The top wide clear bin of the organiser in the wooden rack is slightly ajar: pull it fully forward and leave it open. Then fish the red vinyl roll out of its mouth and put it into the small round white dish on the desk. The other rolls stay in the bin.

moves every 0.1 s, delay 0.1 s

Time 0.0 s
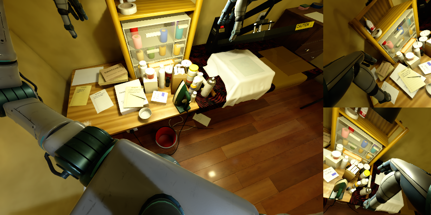C560 R560549360499600500495499600093t515490622i521603619m504605623r487605619l472601598e565510250 L431545357500600500505500400093t515510622i521397619m504395623r487394619l472398598e393564295

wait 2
L500500501500501501500
L499501501500503503500
L499501502500505505500
L499501503500507507500
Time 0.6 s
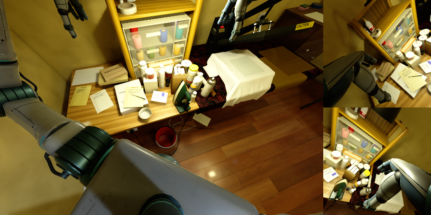C560 R560549360499600500495499600093t515490622i521603619m504605623r487605619l472601598e565510250 L431546357496600500500500400093t515510622i521397619m504395623r487394619l472398598e393563295

L498501503499509508500
L498502504499510510500
L497502505499512512500
L497501506499514514500
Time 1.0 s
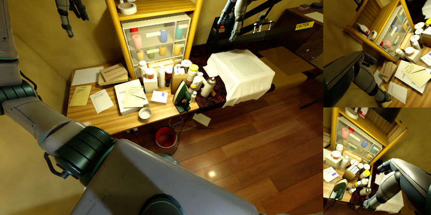C560 R560549360499600500495499600093t515490622i521603619m504605623r487605619l472601598e565510250 L429546359481598501485498401093t515510622i521397619m504395623r487394619l472398598e393562295

L496501507499516515500
L496501509498518517500
L496501510498520519500
L496501511497521521500
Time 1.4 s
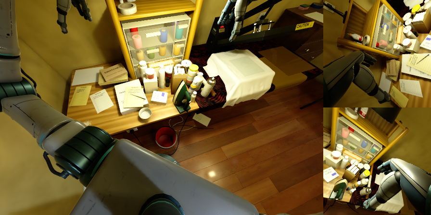C560 R560549360499600500495499600093t515490622i521603619m504605623r487605619l472601598e565510250 L427546363457590507460488409093t515510622i521397619m504395623r487394619l472398598e395560296

L495500512497523522500
L496499513496524523500
L497499515496525524500e505495506
L497499517495527525500e505497507
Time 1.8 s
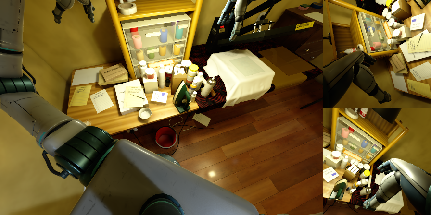C560 R560549360499600501495499600093t515490622i521603619m504605623r487605619l472601598e565510250 L424545369434571523438466429093t515510622i521397619m504395623r487394619l472398598e396557298

L498499519494528527500e505496506
L499497520494529528500e506494506
L501497521493530529500e506494506
L504497522492531530500e506494506
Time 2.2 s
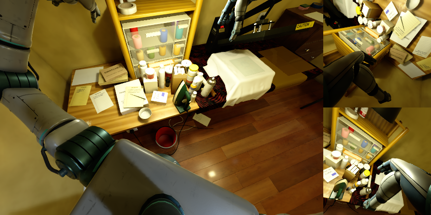C560 R560549360499600500495499600093t515490622i521603619m504605623r487605619l472601598e565510250 L423543379425544549436433463093t515510622i521397619m504395623r487394619l472398598e399554301

L506497524492532531500e506495506
L508498525491532531500e507495507
L510499526490532532500e507496507
L513500526490533533500e508496508
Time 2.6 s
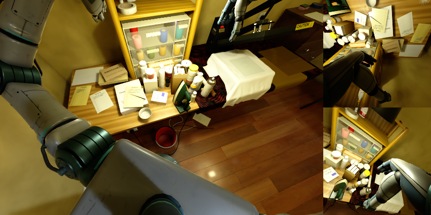C560 R560549360499600501495499600093t515490622i521603619m504605623r487605619l472601598e565510250 L427542391442520579466406499093t515510622i521397619m504395623r487394619l472398598e402552304

L516501525490533532500e508497508
L518502524489533532500
L520505524488533533500
L522507523489533533500e509497508
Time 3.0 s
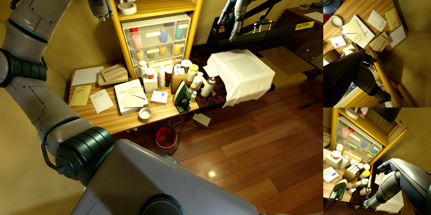C560 R560549360499600501495499600093t515490622i521603619m504605623r487605619l472601598e565510250 L436543403479515597521404519093t515510622i521397619m504395623r487394619l472398598e406550307

L523509521489532533500e508500508
L523511519488531533500e509499508
L524512517488531532500e509498508
L523514516488531532500e508500507
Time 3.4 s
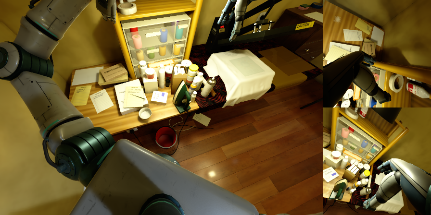C560 R560549360499600500495499600093t515490622i521603619m504605623r487605619l472601598e565510250 L448548411515531594571431511093t515510622i521397619m504395623r487394619l472398598e410549311

L523516514489530531500e508500507
L522518512489529530500e508500507
L521518510489528530500e509500507
L519518508490526529500e509501507
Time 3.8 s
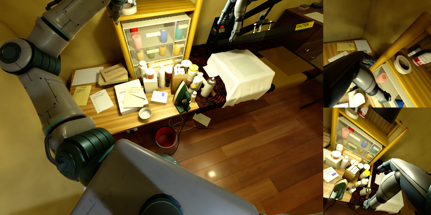C560 R560549360500600501495499600093t515490622i521603619m504605623r487605619l472601598e565510250 L458556416533558575594470482093t515510622i521397619m504395623r487394619l472398598e414549314

L518519507490526528500e509500507
L516518507490524526500e508501506
L515518505491523525500e508502506
L513518504492522524500e506503505
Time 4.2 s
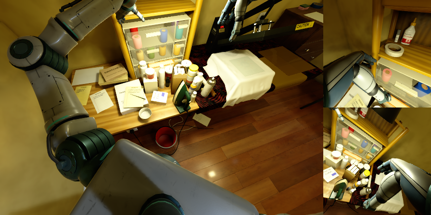C560 R560549360499600500495499600093t515490622i521603619m504605623r487605619l472601598e565510250 L466565418528580553586503449093t515510622i521397619m504395623r487394619l472398598e418549317

L511517504492521523500e506501504
L510515503493519521500e506502505
L509514502494517519500e505503504
L508513502494516517500e505502503
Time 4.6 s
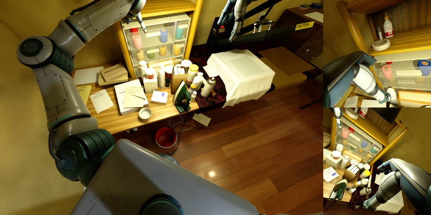C560 R560549360499600501495499600093t515490622i521603619m504605623r487605619l472601598e565510250 L470573419513592537563521425093t515510622i521397619m504395623r487394619l472398598e421550320

L506512502495514515500e505503504
L505510502495513514500
L505509502496511512500
L504507501497509510500
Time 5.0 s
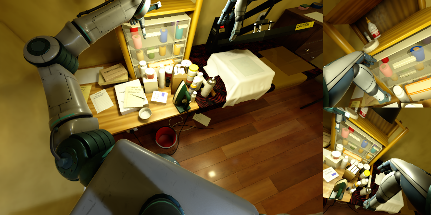C560 R560549360499600500495499600093t515490622i521603619m504605623r487605619l472601598e565510250 L472578420499596529541526413093t515510622i521397619m504395623r487394619l472398598e423551321

L503506500498507508500
L502504501498506506500
L501503501499504504500
L500502500500502502500
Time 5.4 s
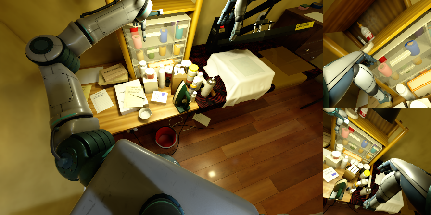C560 R560549360499600500495499600093t515490622i521603619m504605623r487605619l472601598e565510250 L472580420492596526530528409093t515510622i521397619m504395623r487394619l472398598e424551321

hold
hold
L500500501
L498504506
L496509512500501500500
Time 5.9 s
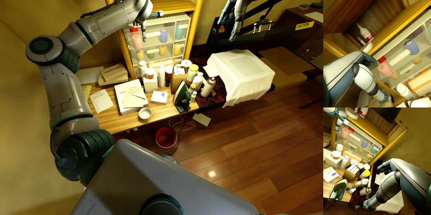C560 R560549360499600501495499600093t515490622i521603619m504605623r487605619l472601598e565510250 L472580420492596527529528409093t515510622i521397619m504395623r487394619l472398598e424551322

L492515520499502500500
L490521526500502500500
L491525524
L493526519500501500500
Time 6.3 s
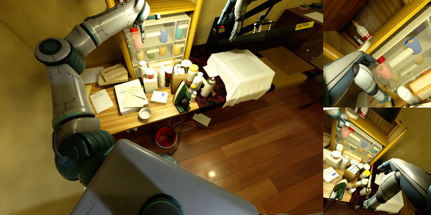C560 R560549360499600501495499600093t515490622i521603619m504605623r487605619l472601598e565510250 L469588429492596526527527408093t515510622i521397619m504395623r487394619l472398598e428555324

L497524509e502514504
L500522500
L502515489
L505508480
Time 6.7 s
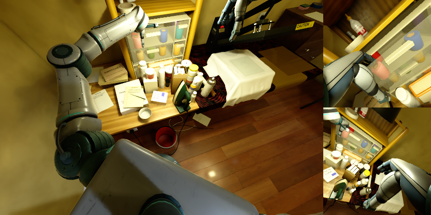C560 R560549360499600500495500600093t515490622i521603619m504605623r487605619l472601598e565510250 L467597432492596527527528408093t515510622i521393618m504395623r487394619l472398598e427559325

L508506470i500504502
L510505463i500505502
L511505460i500506502
L511505458i499507502
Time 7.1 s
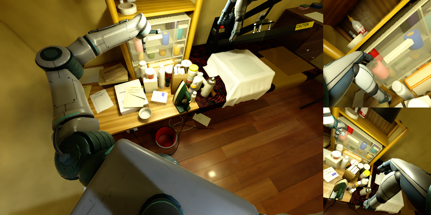C560 R560549360499600500495499600093t515490622i521603619m504605623r487605619l472601598e565510250 L471597419493596528526529408093t515510622i522393618m504395623r487394619l472398598e419558321

L511504458i499507503
L511504459i499506502
L509503464i499505502
L507503471i499505502
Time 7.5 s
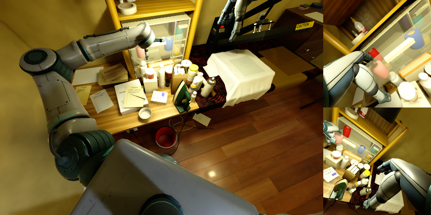C560 R560549360499600500495500600093t515490622i521603619m504605623r487605619l472601598e565510250 L477598402493596528526528408093t515510622i521396619m504395623r488394619l472398598e413557317

L506502478
L504502484
L503503488e498502499
L503502489e497504499
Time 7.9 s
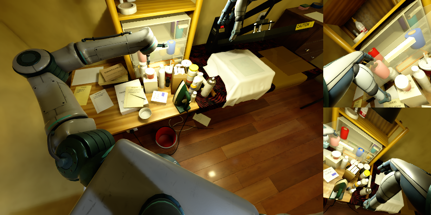C561 R560549360499600500495500600093t515490622i521603619m504605623r487605619l472601598e565510249 L478598394493596527527528408093t515510622i521392617m504395623r487394619l472398598e412557315

L501499493i499511504
L500498498i499513505
L500496502i499514505r500503501
L499496504i499512504
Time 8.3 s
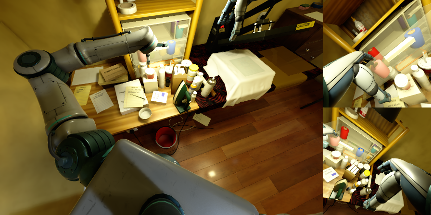C560 R560549360499600500495500600093t515490622i521603619m504605623r487605619l472601598e565510250 L478597394493596526527527407093t515510622i521395618m504395623r488394619l472398598e413557316

L499497503i499509503r500501500
Lr500499500
Li499502500
Li500499500
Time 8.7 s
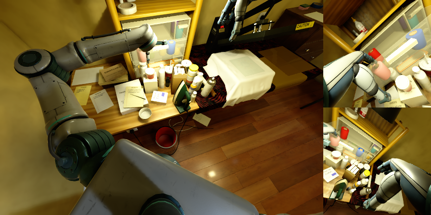C560 R560549360499600500495500600093t515490622i521603619m504605623r487605619l472601598e565510250 L478597396493596526527527407093t515510622i521403621m504395623r488394620l472398598e413557316

Li501496499
Lt517492502i501491497m500497499r500499499
Lt547463497i503476489m500488497r499494497l499499499
Lt559433480i504470482m500471488r498483491l496496498
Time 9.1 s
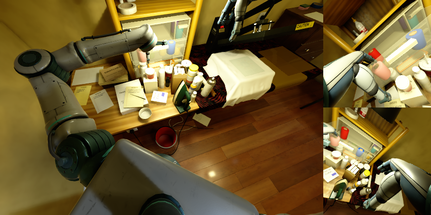C560 R560549360499600500495499600093t515490622i521603619m504605623r487605619l472601598e565510250 L478596396493596526526527407093t525506623i521396619m504393622r488394619l472398598e413557316

Lt538414461i505469476m500464480r496475484l493490492
Lt498420456i504480482m500470479r496475481l490484485
Lt481448469i502490489r497481482l493488488
Lt481475484m501492492
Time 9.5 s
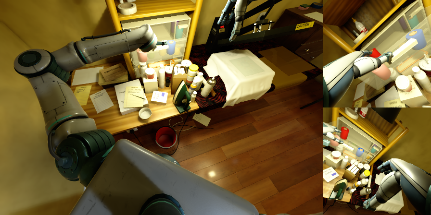C560 R560549360499600500495500600093t515490622i521603619m504605623r487605619l472601598e565510250 L478596396493596526527527408039t572412584i527362595m504355602r483366601l463385588e413557316

Lt489491494
L500501502t494497499r500498498l499498497
L500502510499497500500
L500503521499494499500
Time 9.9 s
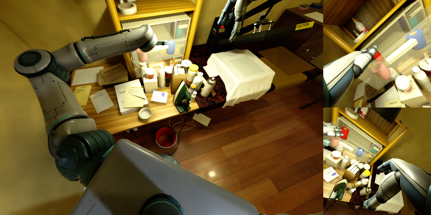C560 R560549360499600501495499600093t515490622i521603619m504605623r487605619l472601598e565510250 L478597397493596526527527408026t556396574i527360593m505350597r483359593l461381582e414557317

L500504535498490499500
L499506544496487499500r500500499
L497507544496488498500r499500500
L495507539497491498500
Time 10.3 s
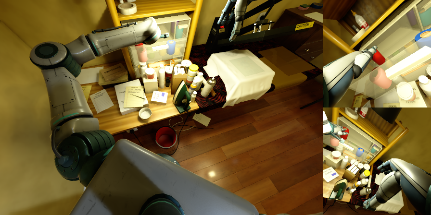C560 R560549360500600501495499600093t515490622i521603619m504605623r487605619l472601598e565510250 L477599413490598519542522412026t556396574i527360593m505350597r483358593l461380581e428555325

L493506527498495498500
L493505516498498499500
L495503507r501500499
Lr501500500
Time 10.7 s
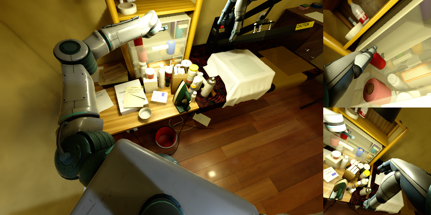C560 R560549360500600501495499600093t515490622i521603619m504605623r487605619l472601598e565510250 L474602423491599514549517414026t556396574i527360593m505350597r482358593l461380581e435557327

hold
L500499500
L499500502
L493505511
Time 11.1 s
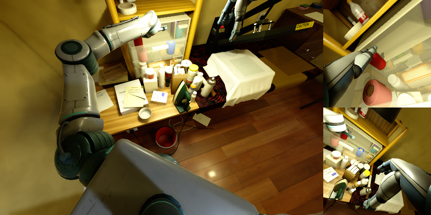C560 R560549360499600500495499600093t515490622i521603619m504605623r487605619l472601598e565510250 L474602423491598515549517414026t556396574i527360593m505350597r483358593l461380581e435557327

L488510519500499500500
L491512515
L498511505
L504507498i500502502m500501501r500499499
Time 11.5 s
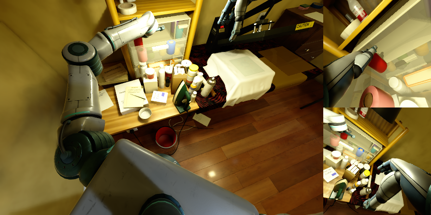C560 R560549360499600500495500600093t515490622i521603619m504605623r487605619l472601598e565510250 L471605429491598515549517415027t556396574i527359592m504348595r483358592l461380581e438559329

L508505495i500502502r500499499
L513505494i500501501
L517505492m500504505e503503501
L519504491
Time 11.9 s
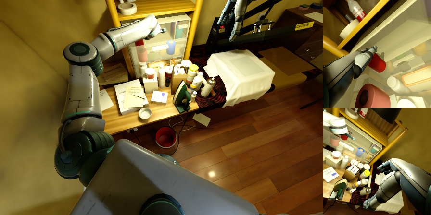C560 R560549360499600501495499600093t515490622i521603619m504605623r487605619l472601598e565510250 L475606427490598516549519415028t556396574i526358590m504347593r482356590l461380581e439559329

L520504491i501502503r500501501
L520504491i501503503m501505507
L519504491m501506507
L516504492i501502502m501507508r500503503
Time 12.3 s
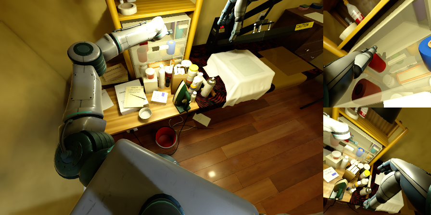C560 R560549360499600501495499600093t515490622i521603619m504605623r487605619l472601598e565510250 L483606424490598516550519415028t556396574i527359590m504347593r482357590l461380581e442559330

L512503494i501503503m501506507r500504504
L506498496499499497500i501502502m501507508
L501491499500498496500i501502502r500503503
L496484502503495493500i500502502m501506508
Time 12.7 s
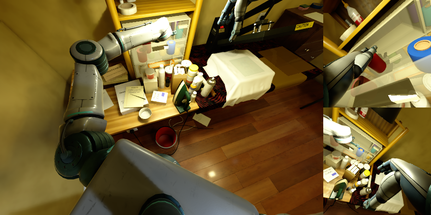C560 R560549360499600501495499600093t515490622i521603619m504605623r487605619l472601598e565510250 L486605422492598517551519416026t556396574i527361592m505350596r482360593l461380581e442557330

L492480503506492490500i499499500m500504505
L490480504507491488500m500498498
L489483505508490488500m499496495
L489485506509489487500
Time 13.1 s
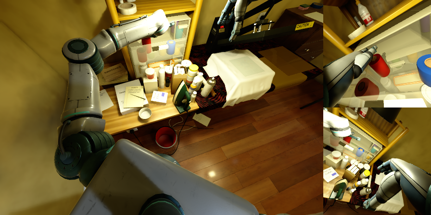C560 R560549360499600501495499600093t515490622i521603619m504605623r487605619l472601598e565510250 L484597424504597526563517424024t556396574i527360593m505354601r482361594l461380581e438556328

L489486507509489487500
L490486506509490488500m500499499
L490486505509490488500
L490486505509489487500i500500499
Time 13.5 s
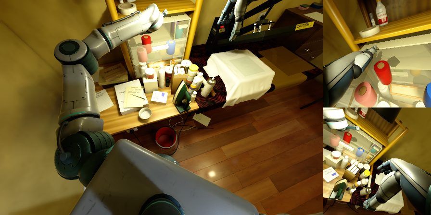C560 R560549360499600500495500600093t515490622i521603619m504605623r487605619l472601598e565510250 L479590427517590540577513438026t556396574i527360592m504350597r482361594l461380581e433557327

L490487506509489487500
L491487506508490488500
L491488505508490489500
L493491504506492491500
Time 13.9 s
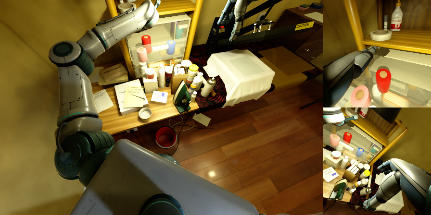C560 R560549360499600500495499600093t515490622i521603619m504605623r487605619l472601598e565510250 L475584430525580555588504453026t556396574i527360592m504350597r482361594l461380581e430557326

L495494502504495494500i500500501e497505500
L497497501502497497500
L499500501
hold
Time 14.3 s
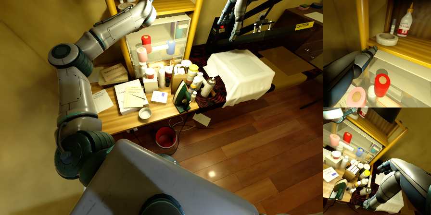C560 R560549360499600500495499600093t515490622i521603619m504605623r487605619l472601598e565510250 L474581431527574561592500460026t556396574i527360592m504350597r482361594l461380581e429558326

Li500500499
Lr500499500
Lt510507504i499504504m500502502
Lt522532520i498513514m500510510r501503504l500501502
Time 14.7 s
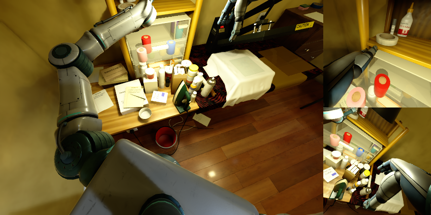C560 R560549360499600500495499600093t515490622i521603619m504605623r487605619l472601598e565510250 L474581431527574561591500460026t556396574i527360592m504350597r482360594l461380581e429558326

Lt514561537i496528523m500525519r502511511l503505507
Lt481583544i496530521m500536522r504527521l507512513
Lt445584530i497520512m500528514r504530520l509513512
Lt446555513i498512505m500519507r503522513l508513510
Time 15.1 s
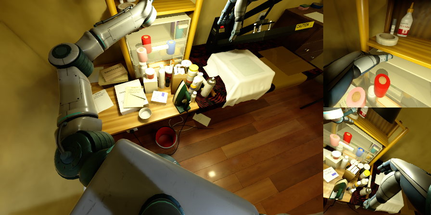C560 R560549360499600500495499600093t515490622i521603619m504605623r487605619l472601598e565510250 L474581431527575561591500460067t563466618i522389616m504380619r485378610l465388591e429558326

Lt465529499m500511502
Lt489512497r501504502l502503503
L500501500t495501498i500505502m500508501r500508501l501505503
L500507503500502500500
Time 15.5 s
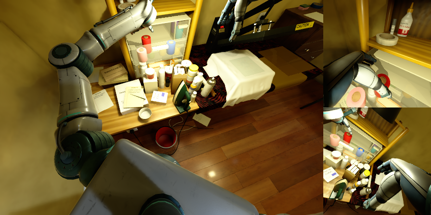C560 R560549360499600500495499600093t515490622i521603619m504605623r487605619l472601598e565510250 L474581431527574561591500460093t518508623i521397619m504395622r488394619l471398598e429558326

L500514506500504500500t497497499m500506500
L499524509500506500500t499498499i500503501m500504500r500504500
L500532512500507500500t499497500i500504501m500504500r500505500
L502535512500506500500t500495500i500504501m500505500r500505500
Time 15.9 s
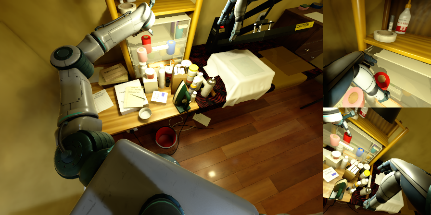C560 R560549360499600501495499600093t515490622i521603619m504605623r487605619l472601598e565510250 L474589434531575559588500453087t515504622i521401621m504402623r487402620l472402600e428563326

L504530510t500495500i500504501r500504500l500497498
L503522507t500496500m500504500r500505500
L503514504t500496500m500505500r500505500
L501507501t500496500i500503501r500505500l500499500
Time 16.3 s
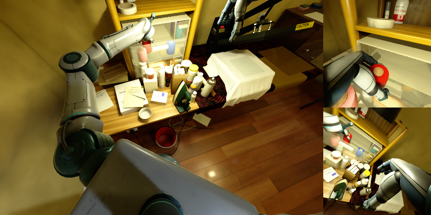C560 R560549360499600500495499600093t515490622i521603619m504605623r487605619l472601598e565510250 L475601438533575558587500450078t515499622i521406622m504407623r487408620l472399598e431566327

Lt500496500m500505500r500505500
Lt500497500i500504501m499505500r500505500
Lt500497500i500504501m499505500r500505500
Li500505501m500505500r500505500
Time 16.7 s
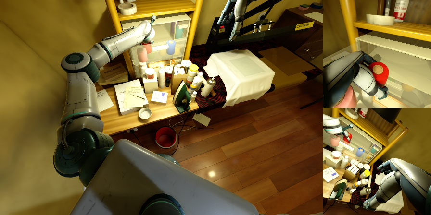C560 R560549360499600500495499600093t515490622i521603619m504605623r487605619l472601598e565510250 L475602438533575558587500450068t515495622i521410623m504413623r488415620l472399598e431567328

Lt500497500i500505500m500505500r500505500
Lt500503500i500499500m500505500r500505500
Lm500505500r500505500
Lt500498500i500501500m500501500r500501500
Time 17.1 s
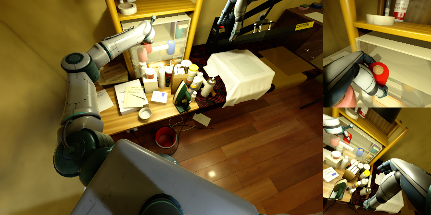C560 R560549360499600500495499600093t515490622i521603619m504605623r487605619l472601598e565510250 L475602438533575558587500450063t515494622i521413623m504418623r488421620l472399599e431567328

Lt500487499i500508500m500502499
Lt501476498i500514501m500504499l500501500
Lt501473495i500515500m500508498l500501501
L500496499t501476496m500511498r500502500
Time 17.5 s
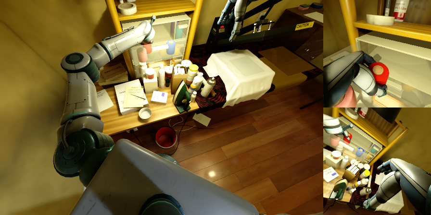C560 R560549360499600500495499600093t515490622i521603619m504605623r487605619l472601598e565510250 L475602438533575558587500450056t515489622i521418623m504418623r488421620l472399599e431567328

L500491498t501475495i499513499
L500481496t502475495m501511498r500504499
L499471492i500510499r500504499l500501500
L498461488l500501501
